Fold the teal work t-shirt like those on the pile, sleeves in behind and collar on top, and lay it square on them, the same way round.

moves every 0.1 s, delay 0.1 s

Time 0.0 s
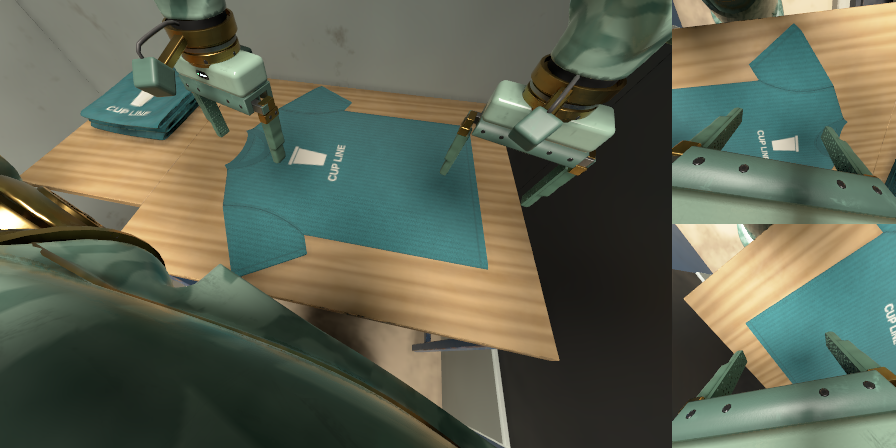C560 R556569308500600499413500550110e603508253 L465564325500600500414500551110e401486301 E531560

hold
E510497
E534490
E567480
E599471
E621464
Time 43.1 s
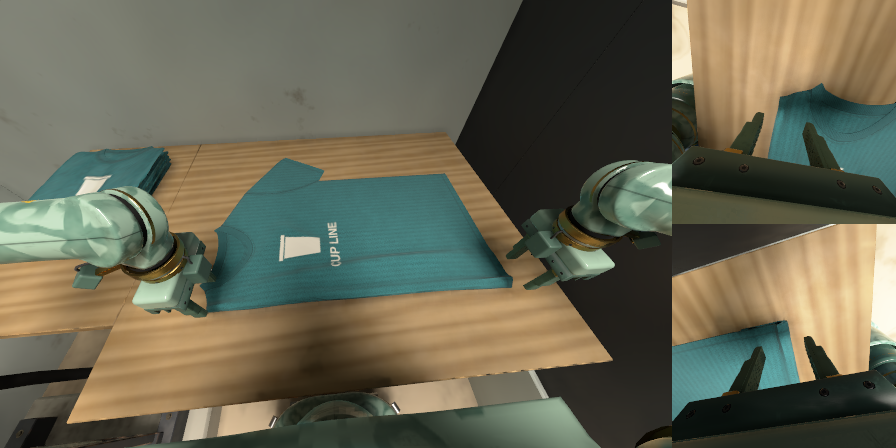C552 R593605302500600500509500400055e639540246 L440605289500600500491500600055e373536263 E495552

L500499500
R499498505 L500498505
R498496512 L499496512
R497494520 L498494520e505493507
R496492526 L498493526
R496492532e493489530 L498492532
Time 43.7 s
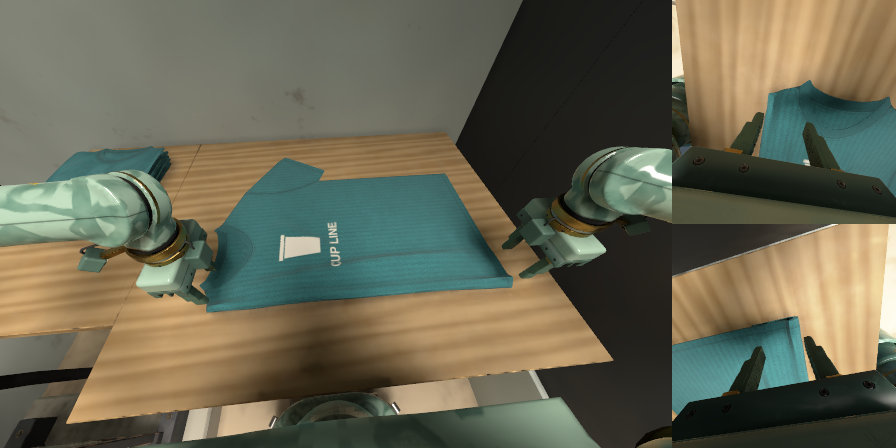C552 R592603310500600500509500400055e637538254 L439602297500600500491500600055e375533266 E495552

R495492536 L498492537
R495493538 L497494538
R496496538 L497497538
R496498538 L497498538
R497500539 L496500539
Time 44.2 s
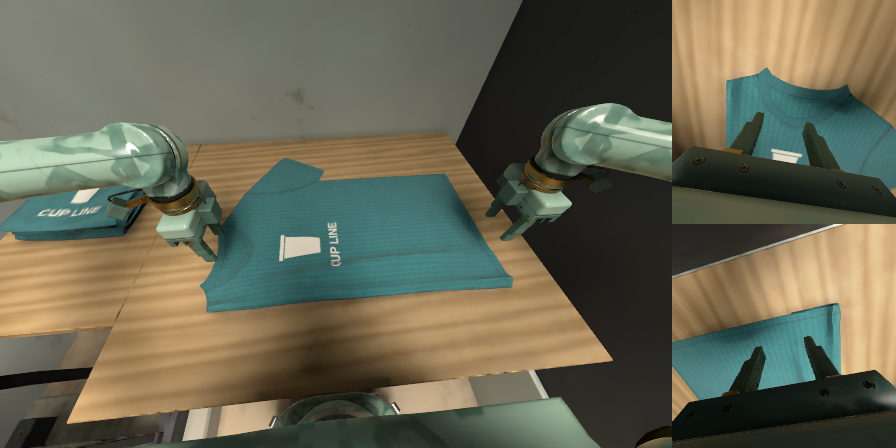C552 R589601329500600500509500400055e632533269 L438600316500600499491501600055e380532272 E495552

R497502539e481494530 L496502539
R497503539 L496503539
R497504539 L496505539
R497506538 L496506538
R497508537 L497508537
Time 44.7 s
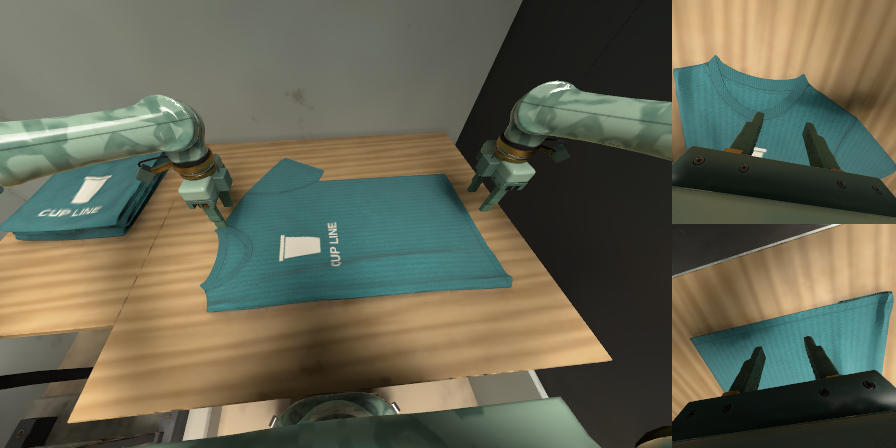C552 R587603353500600499509499400055e617532289 L436602340500600499491501600055e391536284 E495552

R498510534 L497510534
R498514529 L497514529
R498516524 L498516524
R499515517 L498515517
R500512511 L499512511
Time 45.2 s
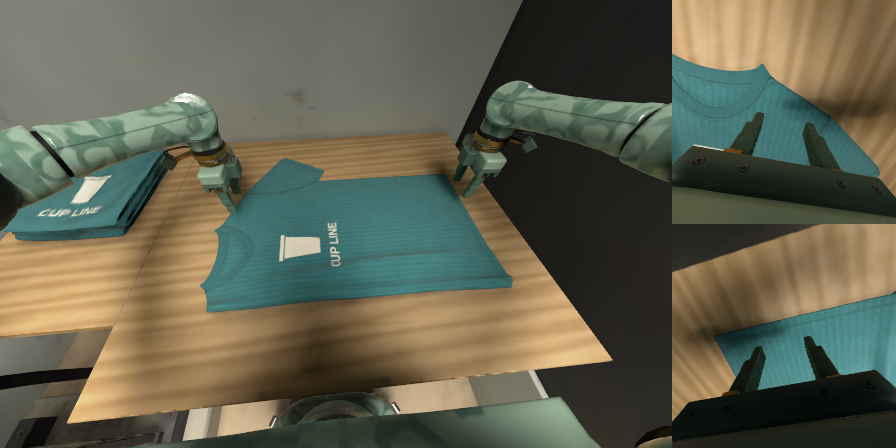C552 R586610368500600499509499400055e605538300 L434610354500600499491501600055e402542291 E495552

R500506505 L499506505
hold
hold
R501500499
hold
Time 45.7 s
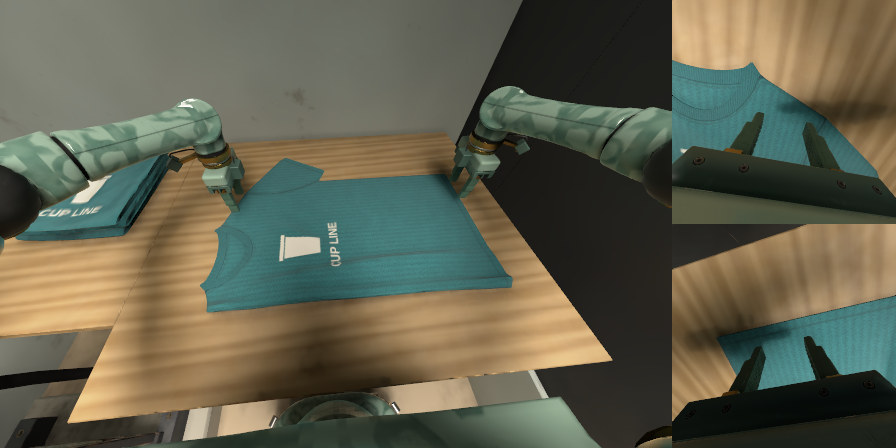C552 R586612370500600500509500400055e603540301 L434611356500600500491500600055e403544292 E495552

R500501499 L500501500
R500503499 L500503500
R500505500 L501505500
R500507500 L500507499
R500509500 L500509499
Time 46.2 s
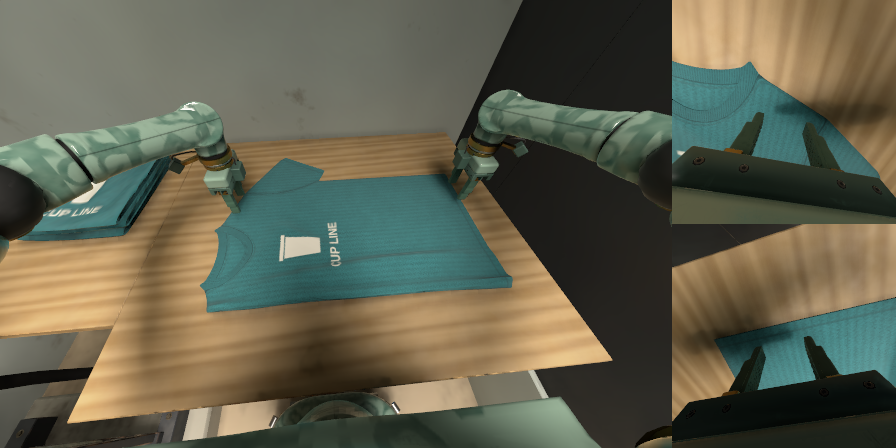C552 R586614370500600500509500400055e603540301 L434613356500600500491500600055e403544292 E495552

R501510500 L500511499
R501510500 L500511500
R501510500 L500510500
R500509499 L500509499
R500508499 L500508499
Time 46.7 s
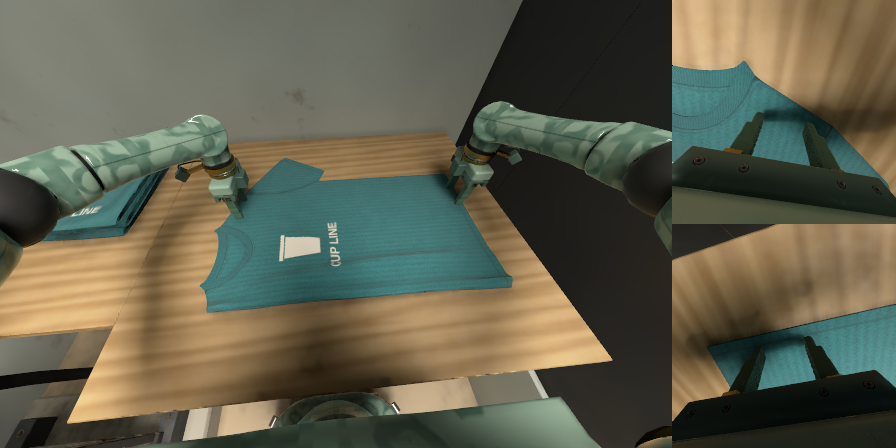C552 R586620370500600500509500400055e601544302 L434620356500600500491500600055e405548292 E495552

R500506500 L500506500
R500504500 L500504500
hold
hold
R500501500500500500490 L500502499500500500490
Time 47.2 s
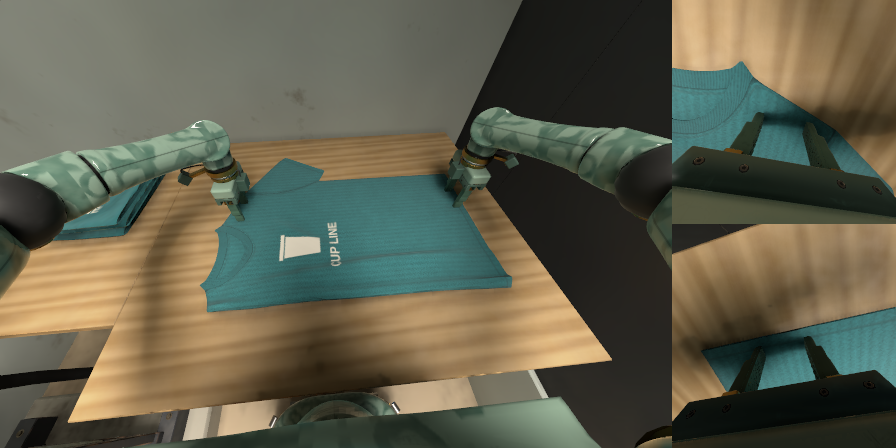C552 R586622370500600500509500400055e601545302 L434621357500600500491500600055e405549292 E495552

R500501500500500500490 L500501499500500500490
R500501500500500500490e500497501 L500501499500500500490
R500501500500500500490 L500501499500500500490e500497502
R500501500500500500490 L499501500500500500490
R500501499500500500490 L499501500500500501490
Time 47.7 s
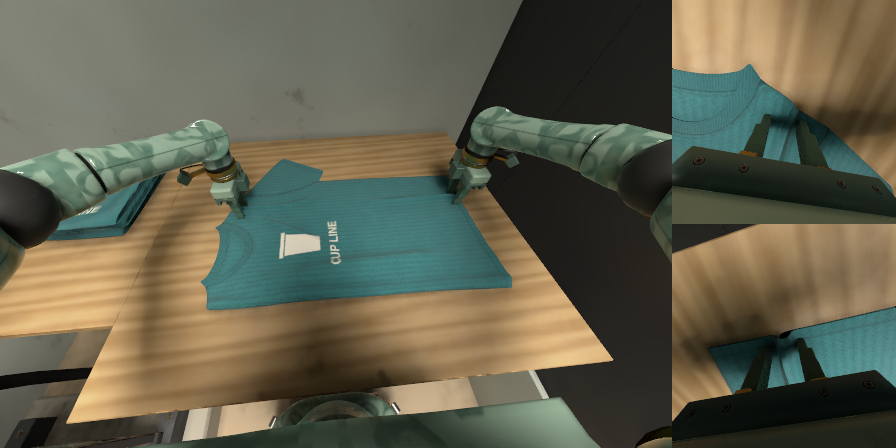C552 R586622370500600500509500400027e600544302 L434621356500600500491500600031e405548292 E495552

R500501499500500500490 L500501499500500501490
R500501500500500500490 L500501500500500500490
R500501500500500500490 L500501500500500500490
R500501499500500500492 L500501500500500500492
R501501499500500500494 L500501499500500500494
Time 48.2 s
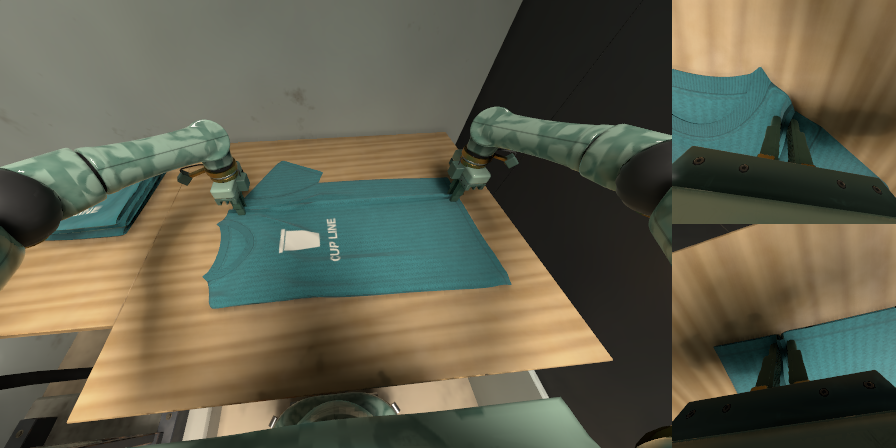C552 R586622370500600500509500400006e600544302 L434621356500600500491500600008e405548292 E495552

hold
hold
hold
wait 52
R501498497 L500498498
R501494495 L500495495
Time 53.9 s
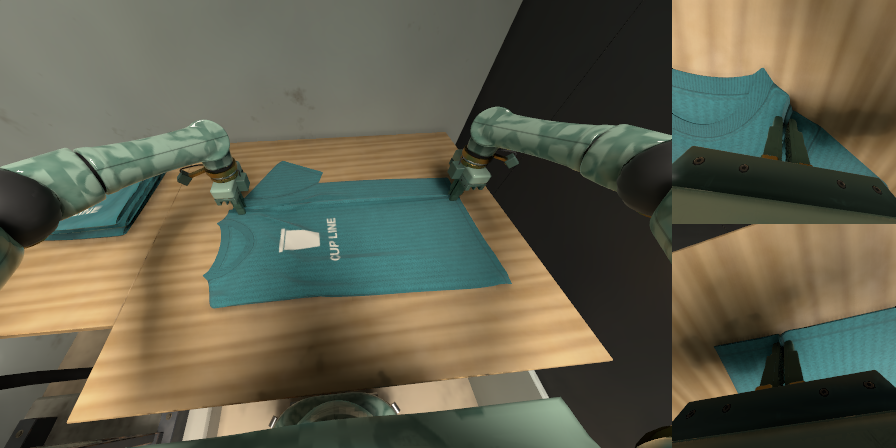C552 R586622369500600500509500400004e601544302 L434621356500600500491500600007e404548292 E495552

R501489492 L500489492
R501485490 L500485490
R502482488499500500500 L500482488499500500500
R502480486 L500480487
R502479486 L501480487
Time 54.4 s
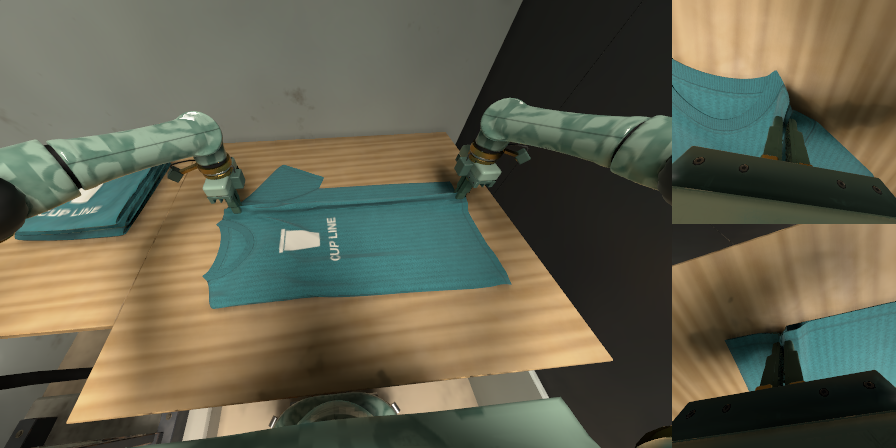C552 R587613364500600499509499400004e608538297 L434613350500600500491500600007e399543289 E495552

R502480486 L501480486499500500500
R501480485499500500500 L500480485
R501480485 L501480485
R501480485499500500500 L501480485498500499500
R501481484 L501480485
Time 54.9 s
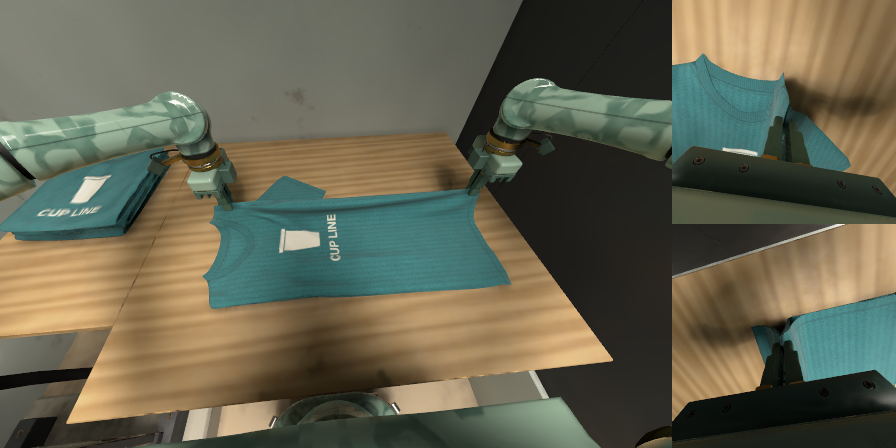C552 R587603357501600499509499400004e614534292 L435603343500600499491501600007e394537286 E495552

R502481484498500501500 L501481485
R502481484e508488490 L501481484
R501481484499500500500 L501481484
R501480484 L501481484499500500500
R501481484 L501481484
